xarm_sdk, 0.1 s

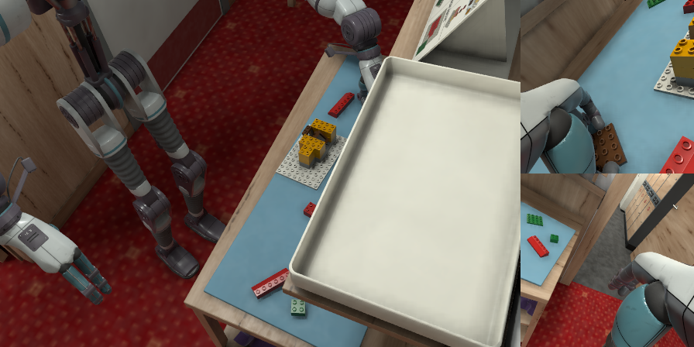R 427 -436 248, 1 1 -100, 100 1 1, 119, tips 21 -14 152, 30 130 154, 6 130 155. L 596 421 17, 0 -1 -100, -90 43 -1, 34, tips 23 -21 138, 24 -94 139, 8 -55 89. Base. Camera 1047 -470 1096, -44 40 -80, 78 62 -12
right.set_servo_cartesian([427.2, -436.1, 247.9, 179.6, -0.3, 90.7])
right.set_gripper_position(850)
right.move_thumb(21.3, -13.5, 151.9)
right.move_index(29.9, 129.6, 153.6)
right.move_middle(5.8, 130.3, 154.5)
left.set_servo_cartesian([596.4, 420.8, 16.7, -179.7, -0.3, -115.3])
left.set_gripper_position(239)
left.move_thumb(23.3, -20.5, 137.9)
left.move_index(23.6, -94.2, 139.4)
left.move_middle(8.4, -54.7, 89.0)
base.move(0.0, 0.0, 0.0)

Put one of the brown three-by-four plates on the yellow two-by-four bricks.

right.set_servo_cartesian([427.9, -435.5, 248.4, 179.6, -0.3, 90.7])
right.move_thumb(21.3, -13.4, 152.0)
right.move_index(30.0, 129.5, 153.6)
left.set_servo_cartesian([595.2, 420.7, 21.7, -180.4, -0.3, -114.8])
left.set_gripper_position(127)
left.move_thumb(22.8, -25.1, 137.5)
left.move_index(23.8, -91.3, 139.9)
left.move_middle(8.4, -54.7, 88.0)
base.move(-0.1, 0.0, 0.0)
